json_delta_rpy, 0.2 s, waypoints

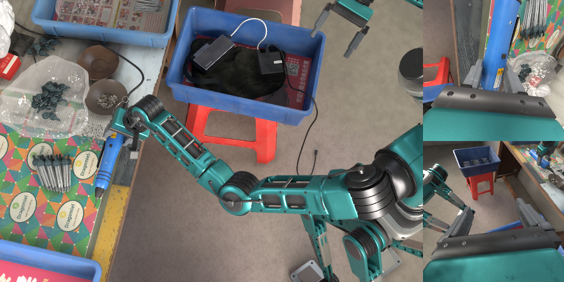R 437 -31 232, -27 79 -55, 84 47 26, 94. L 591 546 77, 35 34 -88, 61 62 48, 47. Camera -99 751 1486, 34 -26 -90, -57 -82 2

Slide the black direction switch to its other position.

{"right": {"position": {"x": -0.2, "y": -0.3, "z": 0.0}}, "left": {"position": {"x": -6.1, "y": -28.3, "z": 24.3}, "rotation": {"roll": -4.1, "pitch": 1.1, "yaw": 8.0}, "grip": 0.39}}
